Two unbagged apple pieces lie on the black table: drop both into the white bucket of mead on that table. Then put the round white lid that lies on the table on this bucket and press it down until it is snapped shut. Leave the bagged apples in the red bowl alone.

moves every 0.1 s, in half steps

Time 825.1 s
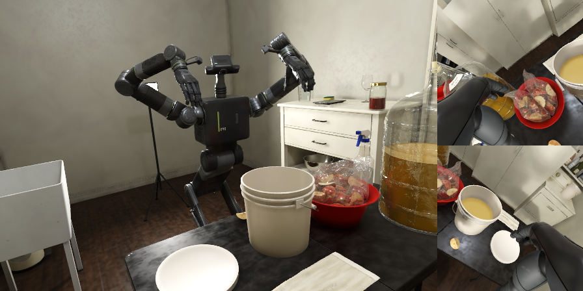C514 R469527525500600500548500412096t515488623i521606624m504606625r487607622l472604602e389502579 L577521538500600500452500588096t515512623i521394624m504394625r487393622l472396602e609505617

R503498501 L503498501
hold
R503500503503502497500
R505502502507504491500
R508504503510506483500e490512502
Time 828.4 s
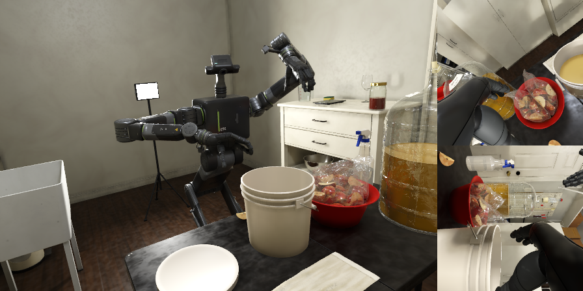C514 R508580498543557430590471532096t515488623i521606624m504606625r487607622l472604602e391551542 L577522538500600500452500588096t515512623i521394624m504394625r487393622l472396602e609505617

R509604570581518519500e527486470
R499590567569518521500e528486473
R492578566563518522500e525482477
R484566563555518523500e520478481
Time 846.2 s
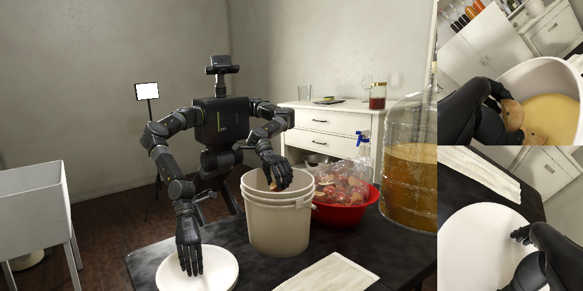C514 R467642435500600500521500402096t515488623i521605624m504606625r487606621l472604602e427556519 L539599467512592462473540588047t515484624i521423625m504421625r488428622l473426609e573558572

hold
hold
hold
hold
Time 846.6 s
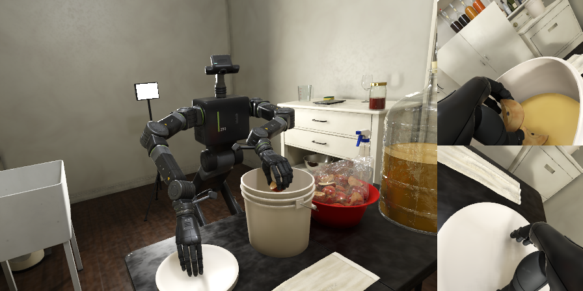C514 R467642435500600500521500402096t515488623i521605624m504606625r487606621l472604602e427556519 L539599467512592461473540588047t515484624i521423625m504421625r488428622l473426609e573558572

hold
hold
hold
hold
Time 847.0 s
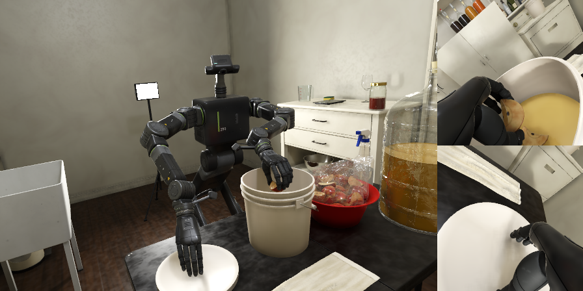C514 R467642435500600500521500402096t515488623i521605624m504606625r487606621l472604602e427556519 L539599467512592461473540588047t515484624i521423625m504421625r488428622l473426609e573558572

hold
hold
hold
Lt502490499
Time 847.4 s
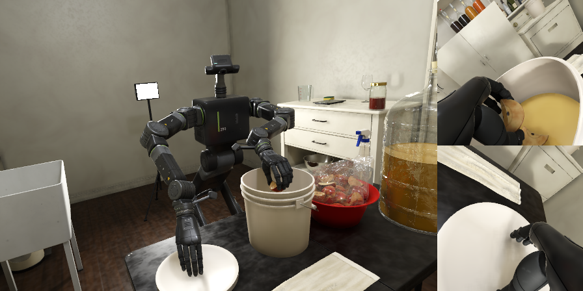C514 R467642435500600500521500402096t515488623i521605624m504606625r487606621l472604602e427556519 L539599467512592461473540588047t515484624i521423625m504421625r488428622l473426609e573558572

hold
hold
hold
Lt499490499
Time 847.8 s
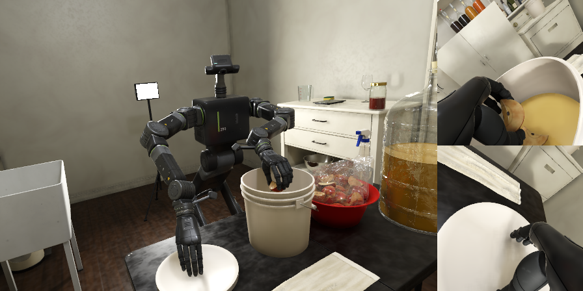C514 R467642435500600500521500402096t515488623i521605624m504606625r487606621l472604602e427556519 L539599467512592461473540588047t517484624i521423625m504421625r488428622l473426609e573558572

hold
hold
hold
hold
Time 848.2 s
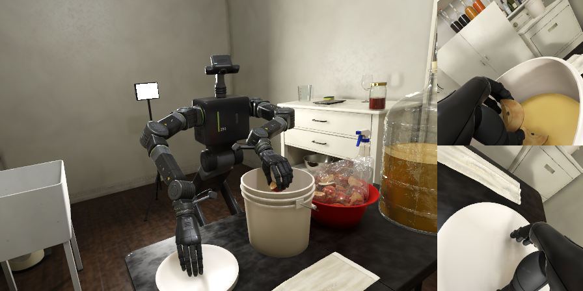C514 R467642435500600500521500402096t515488623i521605624m504606625r487606621l472604602e427556519 L539599467512592461473540588047t516484624i521423625m504421625r488428622l473426609e573558572

hold
hold
hold
hold
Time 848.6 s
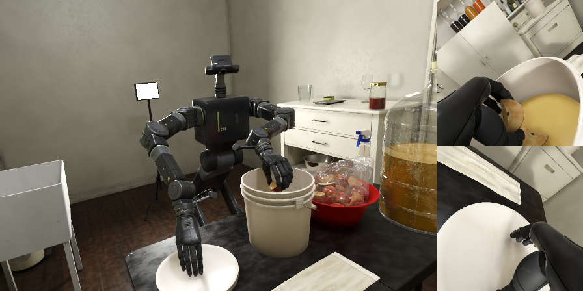C514 R467642435500600500521500402096t515488623i521605624m504606625r487606621l472604602e427556519 L539599467512592461473540588047t516484624i521423625m504421625r488428622l473426609e573558572

hold
Rl500498501
Ri499500500m500490501r500497501
Ri497500500m500465493r500476500l500490504
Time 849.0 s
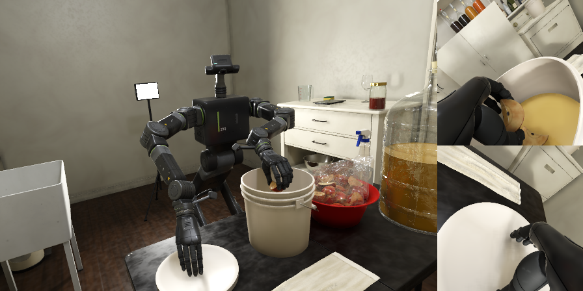C514 R467642435500600500521500402096t515488623i521605624m504606625r487606621l472603602e427556519 L539599467512592461473540588047t516484624i521423625m504421625r488428622l473426609e573558572

Ri495500499m501445471r501442480l504458503
Ri495500499m502451457r502440454l507438479
Rm502474462r503463448l506450456
Rm501492480r501490465l503479460
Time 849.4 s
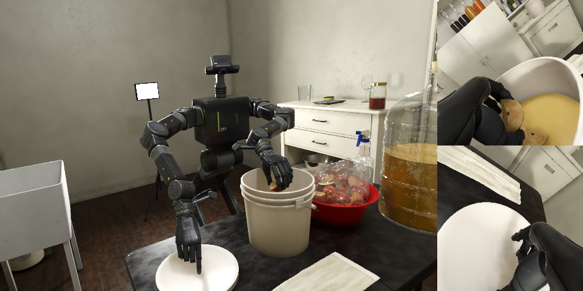C514 R467642435500600500521500402071t515488623i515602625m506545585r490540580l478540584e427556519 L539599467512592461473540588047t516484624i521423625m504421625r488428622l473426609e573558572

Rm500497492r501500487l500498478
Rm500500495l501500494
Rr500500499l501500498
Rl501500498 Lt499492500i500505500m500505499
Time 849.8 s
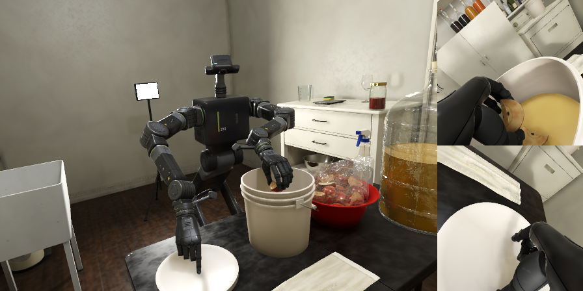C514 R467642435500600500521500402070t516488623i515601625m506544575r490540567l479538562e427556519 L539599467512592461473540588047t516484624i521423625m504421625r488428622l473426609e573558572

R502500504 Lt500497500i500502500m500502500
R502506504 Lt500501500i500499500m500499500
R502508504l500500499 Li500499500m500499500r500498500l500498500
R502508504l500501499 Lt500501500i500498500m500498500r500497500l500497500
